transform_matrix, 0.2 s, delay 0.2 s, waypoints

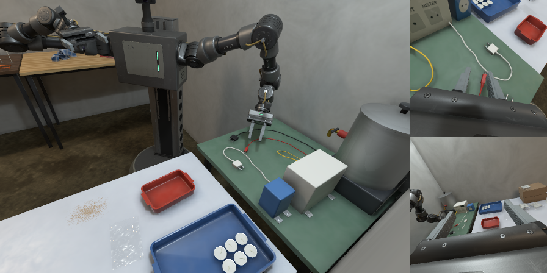R 439 -43 429, 52 85 -7, 84 -53 -10, 110. L 335 616 76, 72 -9 -69, -13 -99 -1, 36. Base. Camera 1118 541 604, -80 -16 -58, -23 97 5
right matrix: 0.121 0.844 0.522 0.439 0.006 -0.527 0.850 -0.043 0.993 -0.100 -0.069 0.429; gripper: 0.110
left matrix: 0.686 -0.125 0.717 0.335 -0.092 -0.992 -0.085 0.616 0.722 -0.008 -0.692 0.076; gripper: 0.036
base: 0.000 0.000 0.000

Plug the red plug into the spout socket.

right matrix: 0.121 0.844 0.522 0.440 0.006 -0.527 0.850 -0.044 0.993 -0.100 -0.069 0.429
left matrix: 0.677 -0.211 0.705 0.325 -0.150 -0.977 -0.149 0.591 0.721 -0.005 -0.693 0.054
